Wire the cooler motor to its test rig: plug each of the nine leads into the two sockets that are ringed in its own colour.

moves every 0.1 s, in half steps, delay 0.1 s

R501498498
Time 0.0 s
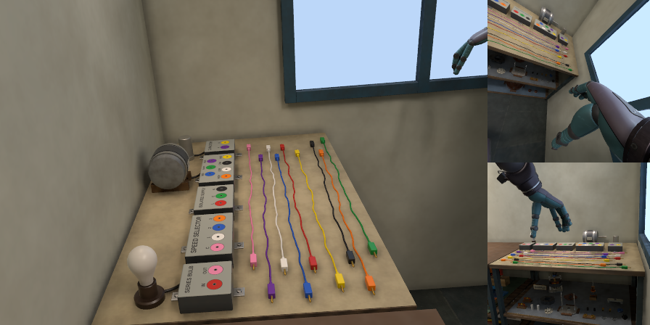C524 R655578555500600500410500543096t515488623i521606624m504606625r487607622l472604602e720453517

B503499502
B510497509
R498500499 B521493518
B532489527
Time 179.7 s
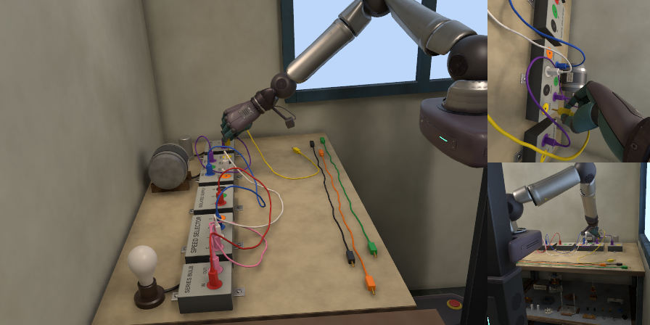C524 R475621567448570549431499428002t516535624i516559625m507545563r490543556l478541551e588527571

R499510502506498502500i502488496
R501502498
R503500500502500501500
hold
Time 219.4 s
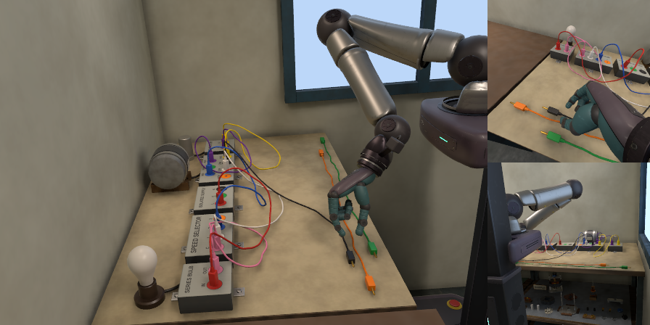C524 R546634450501589454400500498010t515529624i515565625m506543574r490540566l479539560e555542548

R494514479484500500500e504556520
R492520472476500500500
R491530471470502501500
R491536474467502501500
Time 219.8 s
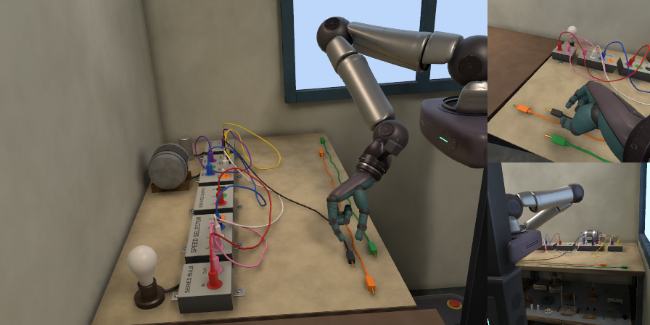C524 R545636447501585447400500498010t515529624i515565625m506543574r490540566l479539560e555549551

R494538482470502501500
R499534492474502499500
R503524497482502500500
R503516500
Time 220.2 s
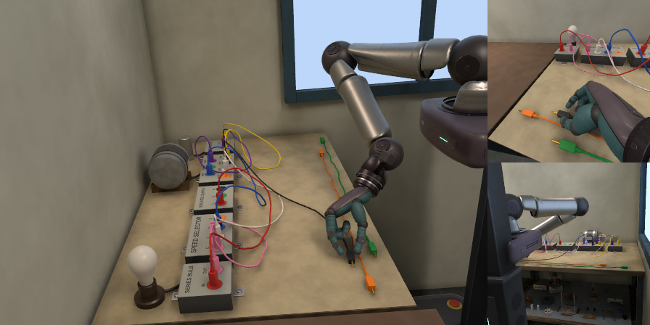C524 R544641443501576435400500499010t515529624i515565625m506543574r490540566l479539560e560565557

hold
hold
hold
hold
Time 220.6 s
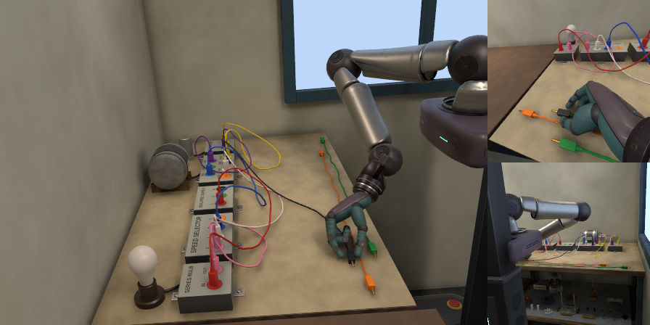C524 R544643443500572430400500500010t516529624i515565625m506543574r490540566l479539560e563570559

Rt499504500i500497500
hold
Rt499505500i500497500
Rt499505500i500496500
Rt499505500
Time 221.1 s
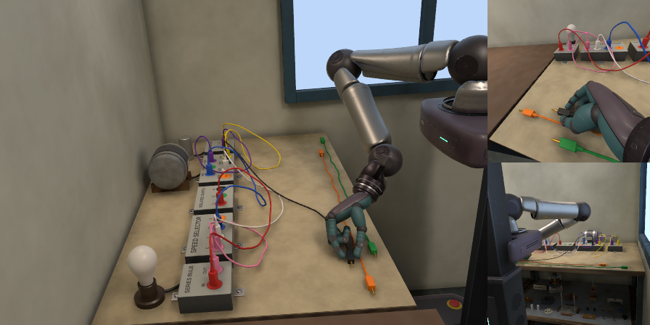C524 R544643442501572430400500500006t516532625i515562625m506543574r490540566l479539560e563570559

Rt499506500i500496501
Rt499502499i500499500
Rt500513495i502490496m500500499r500500499l500500499
Rt501523490i504479490m500500497r500500497l501500497
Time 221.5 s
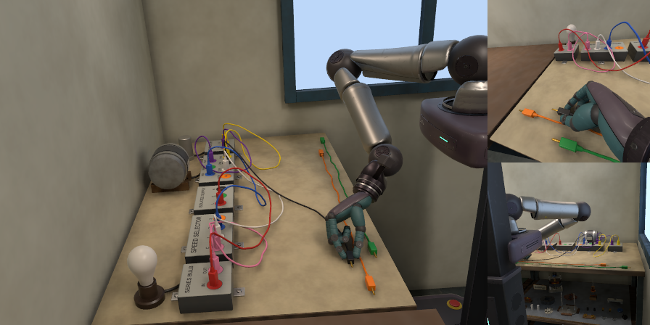C524 R544643442500572430400500500003t516533625i516560626m506543574r490540566l479539560e563570559

Rt502531486i505473486
R502494501t501522492i503480492m500500497r500500497
R502486501t500512496i502488496m500500497r500500497l501501497
R496468507506498502500i502489496m500500497
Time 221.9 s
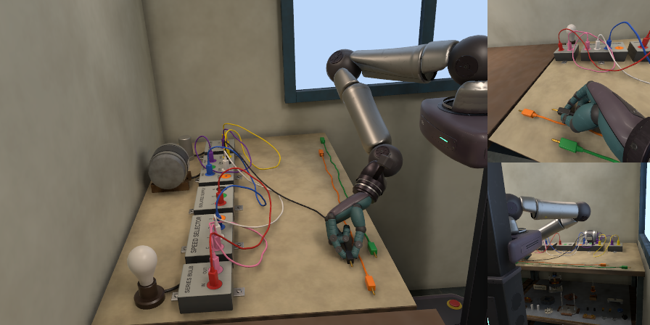C524 R544643442500572431400500500001t516535624i516558625m507543571r490540563l479539557e563570559

R488448516513494506500m500500497r500500497
R475434532523490510500m500500497r500500497l500500498
R462426547531486513500
R450426560537482516500m500500497r500501497l500500498e515310473
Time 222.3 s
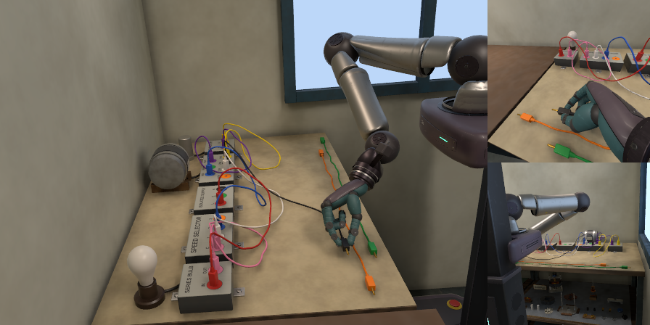C524 R542637445500576435400498497001t516535624i516559625m507544568r490540560l479540554e561558558

R444430568541482517500e530310468
R440438572542480518500t501512496m500500497l500501499
R434444576544482520500
R433450577544482520500m500501498r499501499l500501499
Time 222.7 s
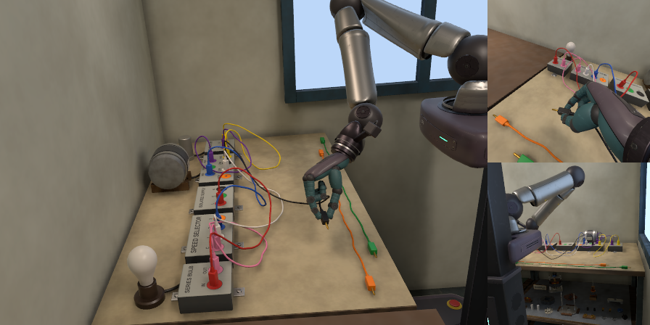C524 R531625457497589455402489484001t516535624i516559625m507544564r491541557l479540552e565528554

R430454577545482518500
R430460577544480517500
R427464577544480517500r500502499l500501500
R426468579542482518500
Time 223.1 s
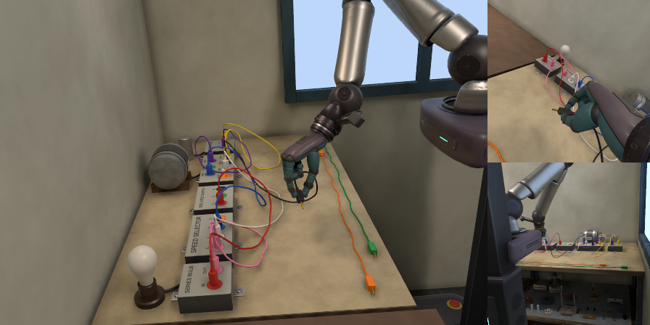C524 R519619471491597478406485471001t516535624i516559625m507545563r490542556l478541551e572506544

R426472579544482520500
R425476578544482520500
R425482578544482520500
R422486578545482518500
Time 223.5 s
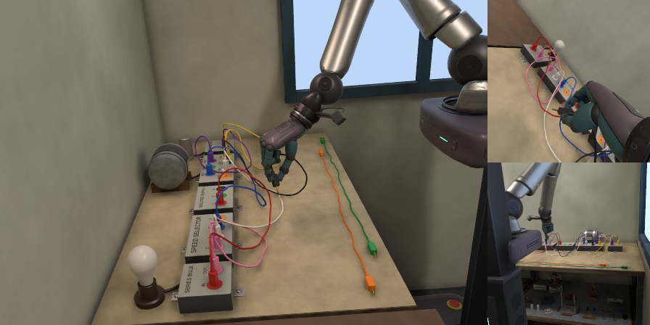C524 R506614484482598500411483457001t516535624i516559625m507545563r490543556l478542551e576497535

R420490577545482518500
R419496575545480518500i502487495
R419502572544480520500
R418510570544480520500e461528490
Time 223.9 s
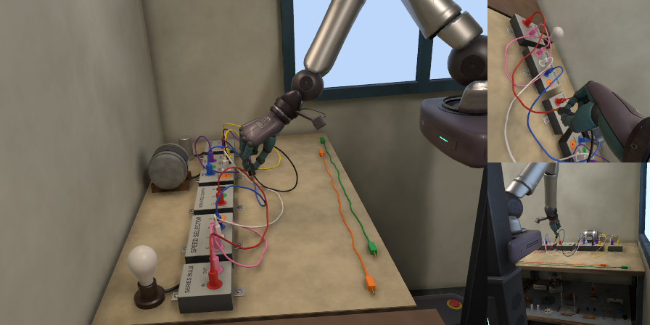C524 R493613497470593522418487444002t516535624i516559625m507545563r490543556l478542551e574495529

R418520567544482520500t501516495i503486495
R426530558542482518500t501515495i502487495
R438540544542482518500t501518494i502484494
R455542530537484516500t501516495i502486495
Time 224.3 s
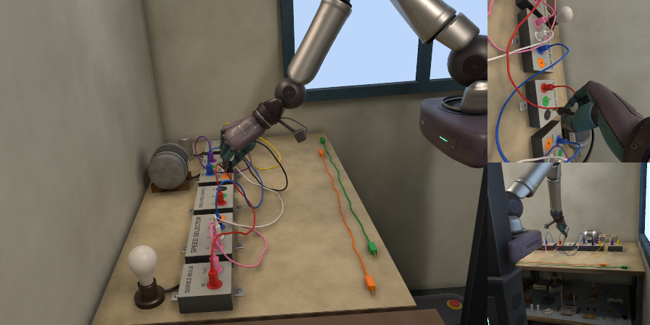C524 R479616508458582539426493433001t516535624i516559625m507545563r490543556l478542551e567500527

R473538516531488513500t501517494i503484494
R486528509521492510500t501513496i502488496
R496518505
R499508502506498502500
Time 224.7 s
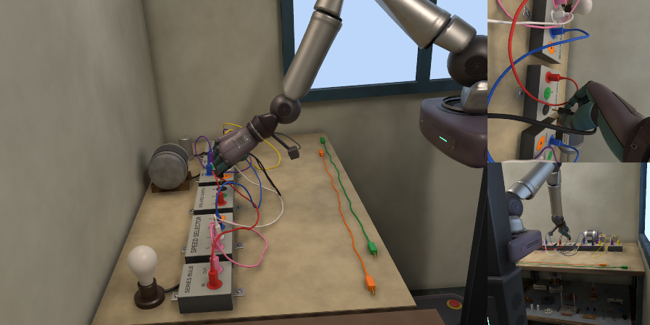C524 R473622511449571548431499428001t516536624i516559625m507545563r490543556l478542551e559506523

Ri502487496
hold
hold
hold
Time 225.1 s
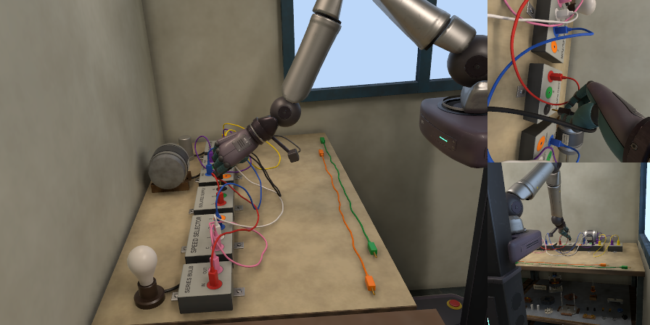C524 R473623511448570549431500427001t516536624i516560625m507545563r490543556l478542551e558507522

R503506503497500500500
R505512504496500499500
R505516504
R504516501
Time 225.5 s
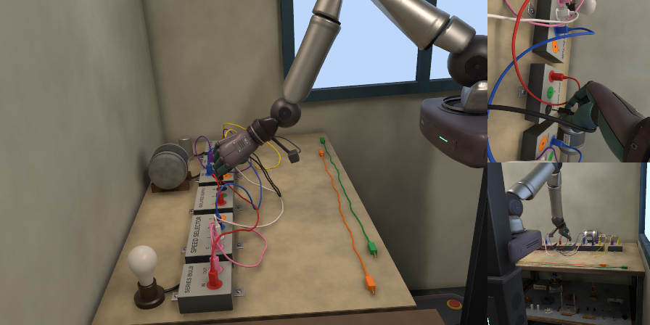C524 R473624511449571548431500427001t516536624i516560625m507545563r490543556l478542551e558508523

R503514500
R503512500
hold
R502504501
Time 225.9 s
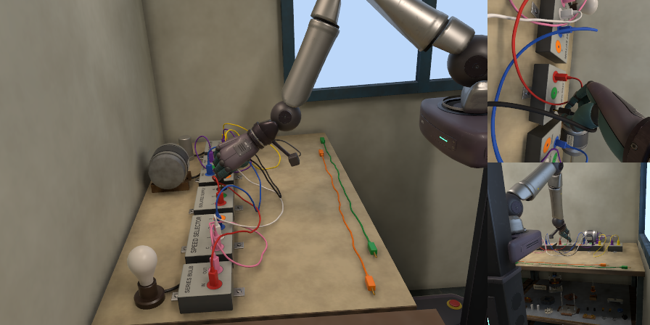C524 R473626511449571548431499427001t516536624i516560625m507545563r490543556l478542551e557510524

hold
hold
hold
hold
hold
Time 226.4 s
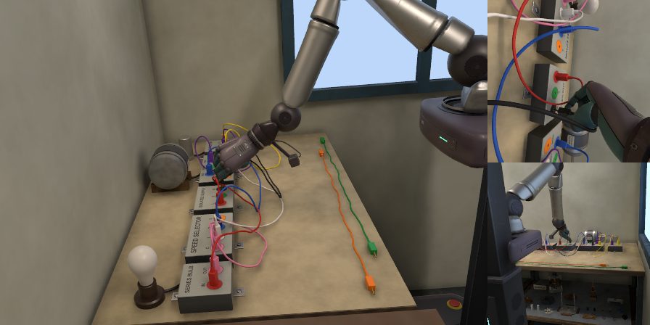C524 R473627511449571548431499427001t516536624i516560625m507545563r490543556l478542551e557510524

R503500500
hold
hold
R503506500t501516495i503485495
R503514500i503484494
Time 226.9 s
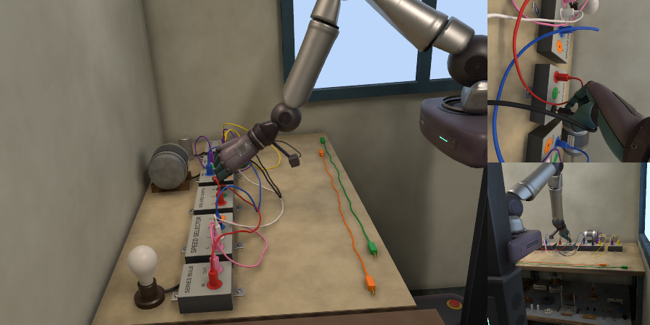C524 R473627511449571548431499427001t515536624i516560625m507545563r490543556l478542551e557510524

R506520502
R510524504t502519493i503480492
R510522506t503523491i504477490
R513522506t503526489i504474488
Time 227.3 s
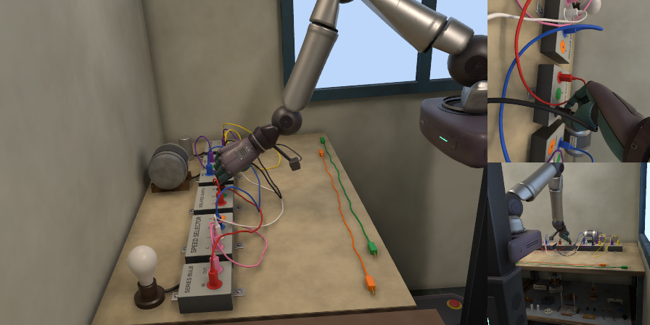C524 R474629511448571548431499427001t514537624i517560626m507545563r490543556l478542551e556512525

R512522510t505529487i506471486
R511524509t506531485i507468484
R511524509t506532483i507466482
R512524505
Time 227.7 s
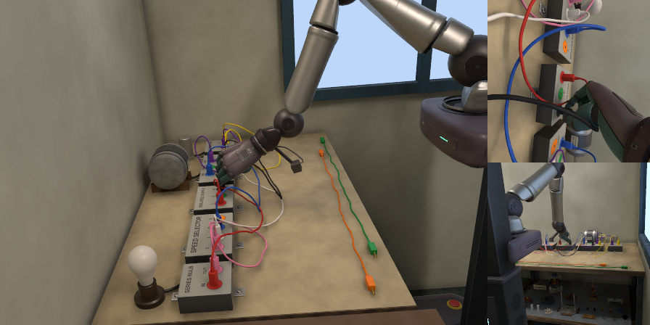C524 R474631512448571548432498427000t513539624i515561626m507545563r490543556l478542551e555513526

R515520505t507531484
R512518505e498512511
R506508502e501504508
R497498500e502498501
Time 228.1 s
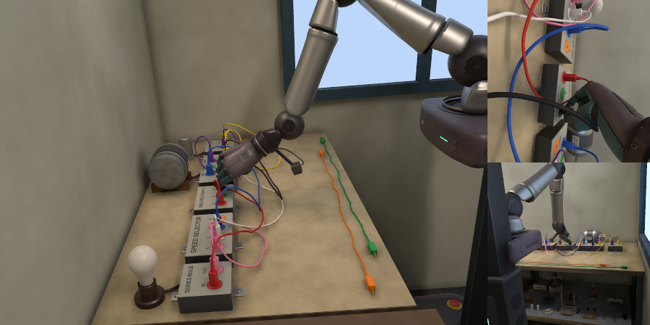C524 R475631512447570548431498427000t511540623i515562626m507545563r490543556l478542551e555514526

R496496499e500496494
R497496500500500497500e499496492
R500498500
hold
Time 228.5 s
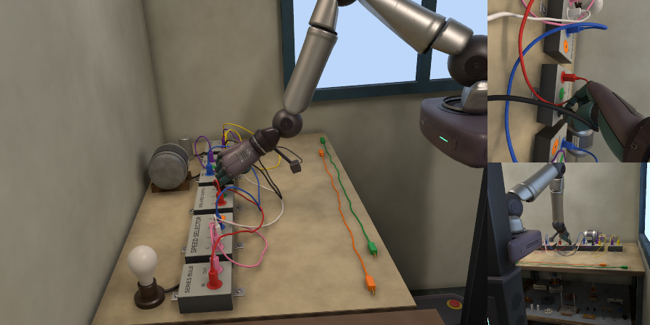C524 R474631512449571548431499427000t513539623i516561626m507545563r490543556l478542551e555514527

hold
Rt506529486i506468484
Rt505526488i505471486m500500501r500500501
Rt504512495i503483494m500499505r500499502l501499503
Rt502496500i500498499m499499510r500498505l501497505
Rt502490501i499504500m499500507r500497508l500498504
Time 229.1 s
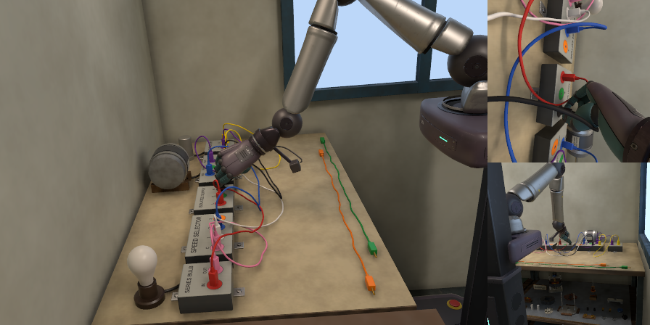C524 R474631511449571547431499427000t513538623i517561626m507544566r490543557l478541552e555514526

Rt501490501i498505500m500500503r500498507
R502500501t501492501i498505500m500500502l500500502
Rt500498500m500500502r500500502
Rr500500501
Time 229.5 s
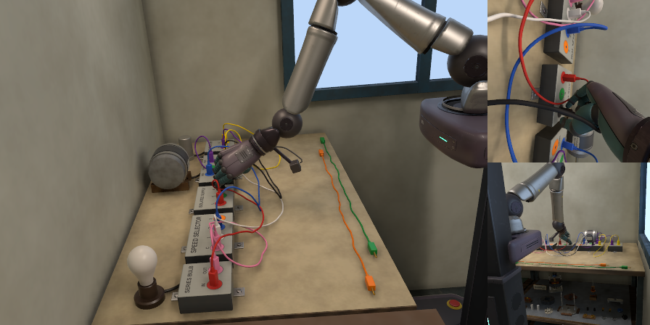C524 R474631511449572548431499427012t515527625i515565626m506544572r490540565l478539556e555514526

R503494497m500500502r500500501l500500502
R507484495
R516468485
R529448472i500499500l501500501
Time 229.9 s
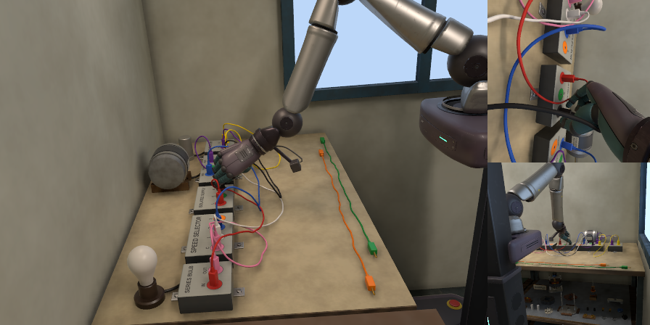C524 R474630511449572548431499427012t515528624i515567626m506544574r490540566l478539558e555513525

R545432454494502498500
R561424436487508494500
R574430421477512490500i500499500
R580440411469518487500e555430461
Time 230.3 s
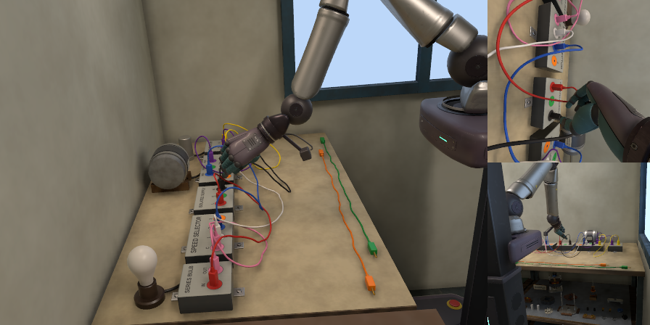C524 R480621505450573546430498428011t515528624i515565625m506544574r490540566l479539559e561503521

R585456405463520484500
R587468403460522482500
R590478403460522482500
R591484401460522482500
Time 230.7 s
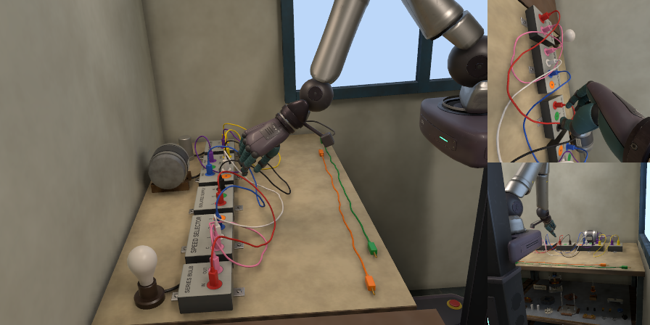C524 R494613490461585536423492437011t515528624i515565626m506544574r490540566l479539559e569493515

R591492401460522482500
R591498401460522482500
R590504403459522480500
R590508403459522480500e494506498
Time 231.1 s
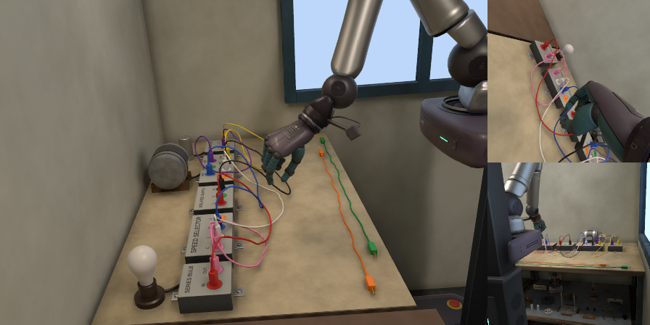C524 R511612471476595518414487451011t515528624i515565626m506544574r490540566l479539559e574488510

R590514403460522482500
R590520403460522482500
R588526404459522483500
R587532406459522483500
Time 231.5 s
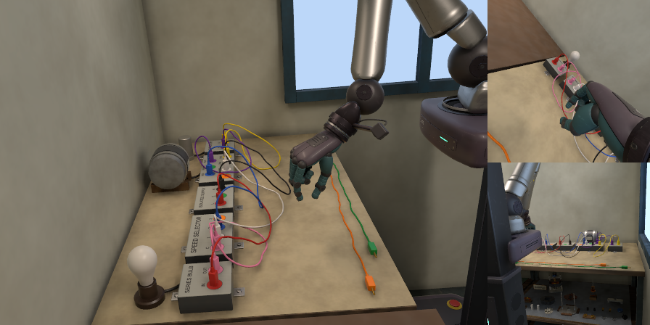C524 R526615454487599498407488465011t515528624i515565626m506544574r490540566l479539559e572490509

R586540407459522483500
R586548410459522480500
R581556416459522480500
R571562427460522482500e402634494
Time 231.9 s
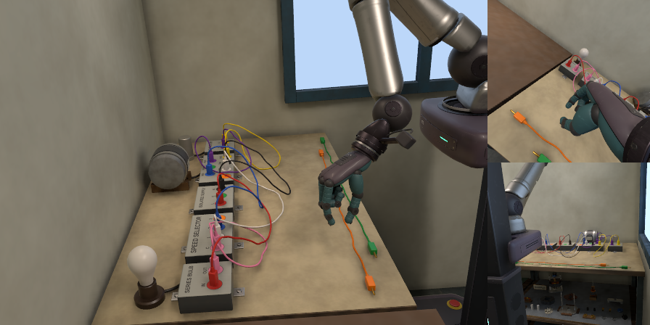C524 R540622439496597477402491480011t515528624i515565626m506544574r490540566l479539559e561500508

R558562442463520484500e413636499
R543554460466518487500
R527542475475514489500
R515526489482510493500
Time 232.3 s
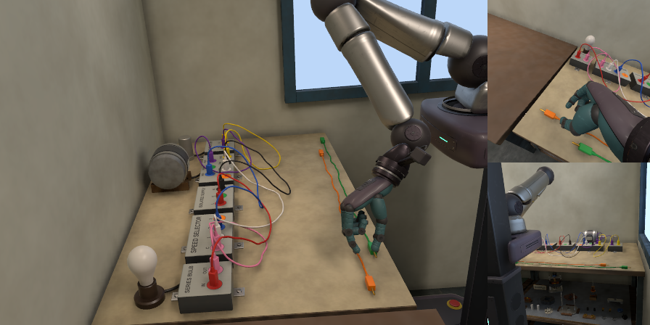C524 R550631428501591458400498492011t515528624i515565626m506544574r490540566l479539559e546521507

hold
hold
hold
R502500501
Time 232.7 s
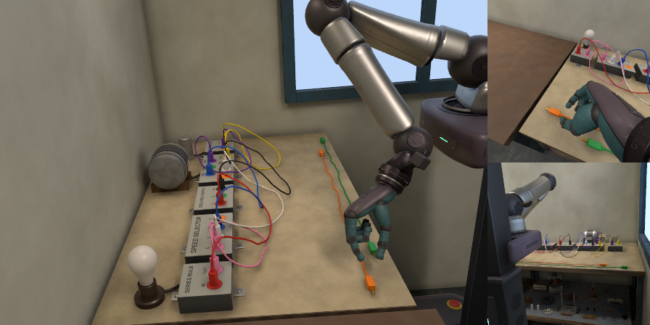C524 R551634427502588453400500496011t515528624i515565626m506544574r490540566l479539559e543528508

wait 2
R500504494494500500500
R497510485489502501500
R494526476476504500500
R492540469466506500500
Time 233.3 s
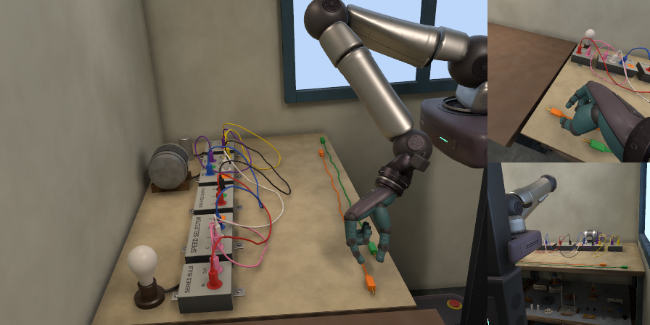C524 R550635425502586450400500496011t515528624i515565626m506544574r490540566l479539559e543530508

R494548476463506500500
R497546485466504500500
R501534493476504500500
R503520500484502500500
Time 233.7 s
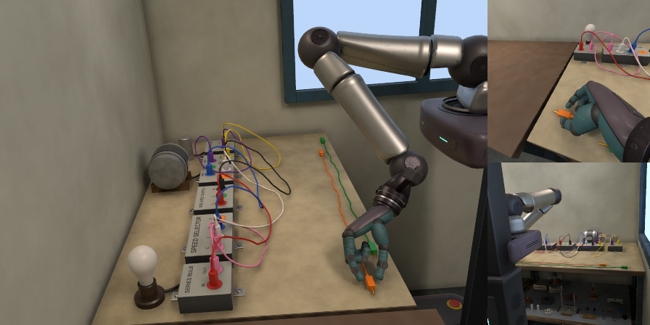C524 R549642421501575434400500499011t515528624i515565626m506544574r490540566l479539559e539548513

R503508500492502501500
hold
R502502501
hold
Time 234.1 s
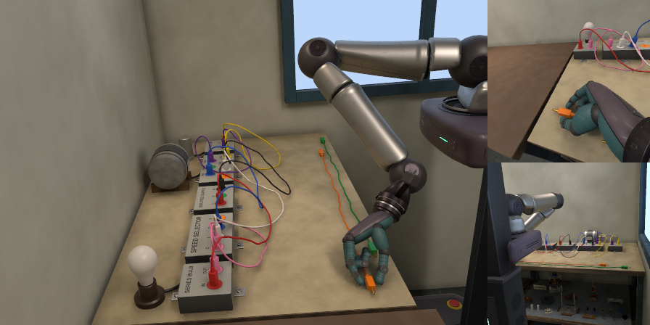C524 R549643421500572431400500500011t515528624i515565626m506544574r490540566l479539559e539554516

hold
Rt500504500i501495500
hold
Ri500494500
Rt499505500i500494500
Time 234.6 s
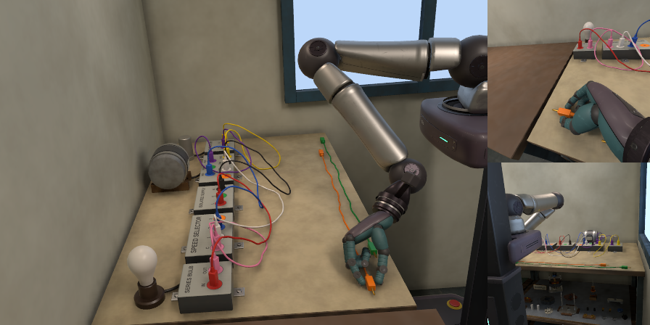C524 R549643421500572430400500500007t516530624i516561626m506544574r490540566l479539559e539554516

Rt499505500i500494500
Rt499505500i501493500
Rt499506498i501492497
Rt500517494i503482492m500500497r500500498l500500498
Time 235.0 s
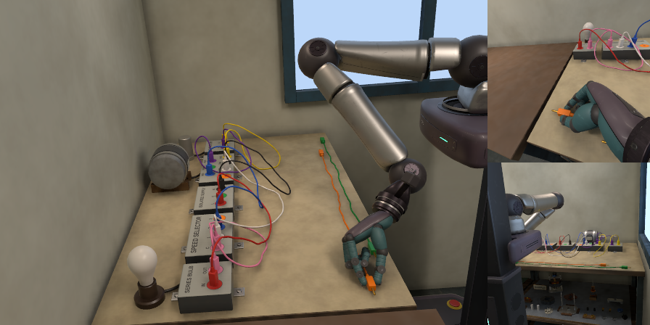C524 R549643421500572430400500500003t516532625i516558627m506544574r490540566l479539559e539554516

Rt502528488i505473486r500500497
Rt503530486i506472485m500500497l501500497
R502498501t503531487i506472486m500500497r500500497
R499490502t502530487m500500497r500500497l501501498
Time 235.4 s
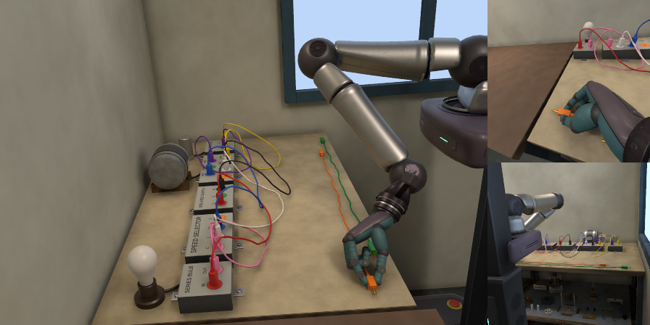C524 R549643421500572431400500500001t516533624i516556625m506544571r490540563l479539557e539554516

R497476503503500500500m500500497l500500498
R487452512510498501500t501523491i504478490m500500497r500500497l500500498
R475428523520496504500t501514496i503486495m500500497l500500498e519380506
R459412538532494506500i502486495m500500497r500500497l500501498
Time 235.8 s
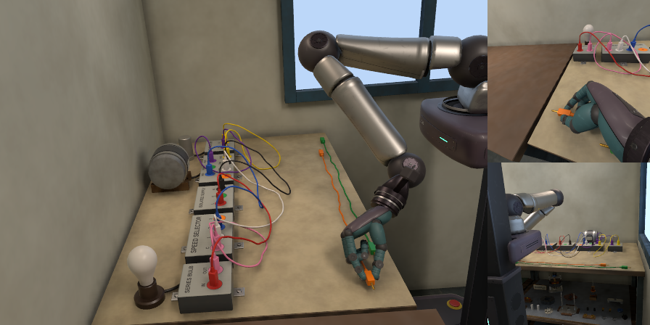C524 R548639422500574433400500500002t516533624i516556626m506544567r490540560l479540554e539550516

R445406551540494506500m500500497l500501498
R433406559547494507500m500500497r500501498
R425410565550494506500
R418416567550492506500m500501498l500501499
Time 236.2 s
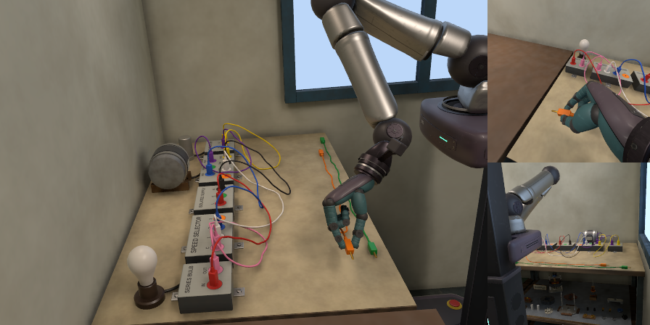C524 R538625430499587451400496495002t515533625i516557626m507544564r491540558l479541552e548521515

R414422568550492506500t502515495r499501499
R410428570550492506500t502518494i503483493
R407432570550494506500t503521493i504480492r499501499e600406425
R404438571549494508500t503523491i504477490r500502499e580434426
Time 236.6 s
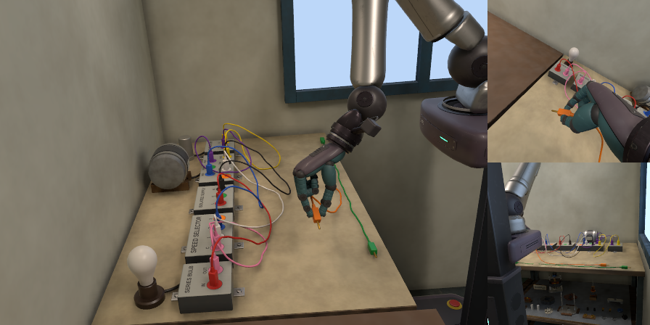C524 R524614442497597478401495490002t516533624i516557626m507545562r490541557l478542551e566494506

R403442569549494508500t503526490i503474488e558458434
R401450571549492508500t505528488i499472485
R399458571550492506500t507525490i502474487
R396470571552492508500t507528488i504472486
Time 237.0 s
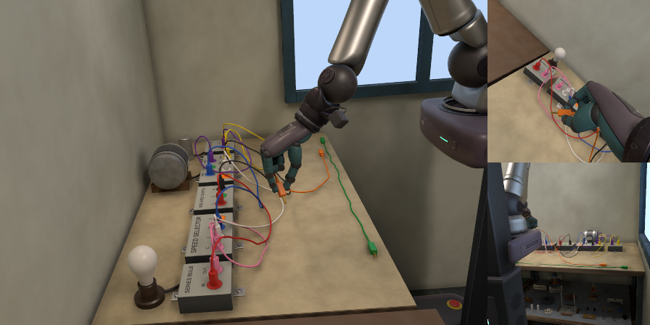C524 R510606453494600501401494485001t513534624i517557626m507545562r490543556l478542551e578485496

R393482571552492508500t507529487i506471485
R391500567552492508500
R392518563552492508500t504529487
R401546549552494508500t502529487
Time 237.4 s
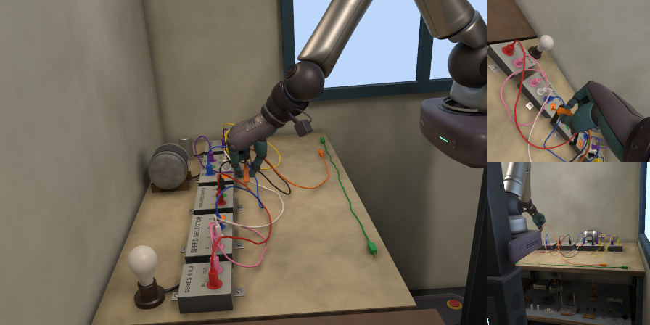C524 R489603466488594532402495479001t519534624i516556626m507545562r490543556l478542551e573488491

R415570534552492508500
R440586517550492506500
R464588505547492507500
R483576498539494507500
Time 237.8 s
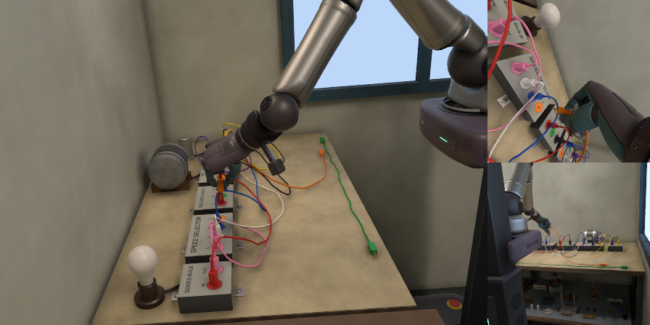C524 R475613472484581556403499474001t519534624i516557626m507545562r490543556l478542551e561501484

R495556496529496506500t500528487
R498534499517498504500t499525489i505474487
R503518500509498502500t498519494i504480492
R502508501504498501500t498514496i503484495
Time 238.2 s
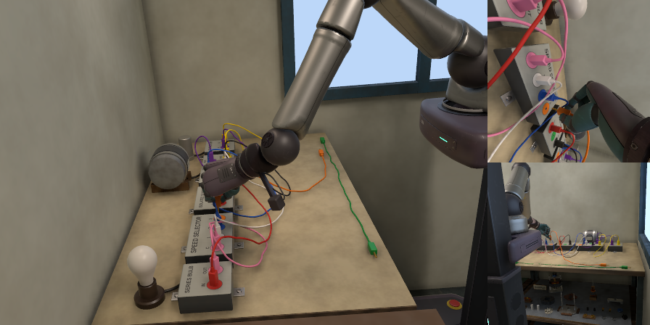C524 R474622472480570568404500472002t519534624i516557626m507545562r490543556l478542551e555511476

Ri502484494
Rt500515495i500483494
Rt500516495
hold
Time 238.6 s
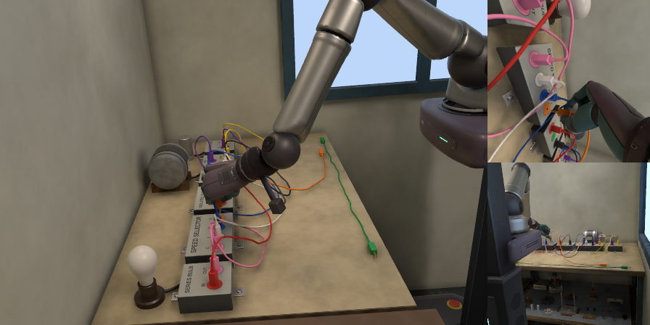C524 R474623472479569569404500471003t516533625i517557626m507545562r490543556l478542551e554512475

hold
R503488503
R503472503
R502450501
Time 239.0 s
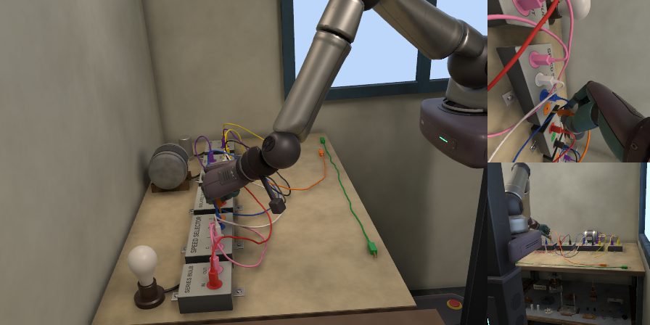C524 R474622472479570569404500471003t515533625i516557626m507545562r490543556l478542551e554512475

R502430501
R502420501
R503416503
R503424503
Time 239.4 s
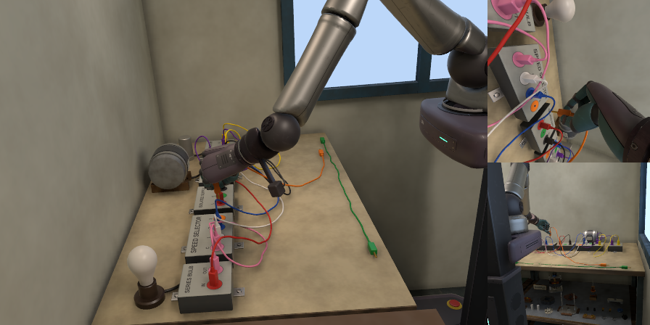C524 R474611472479570569404500471003t515533625i516557626m507545562r490543556l478542551e558506477

R502436501
R502456501
R502472501
hold
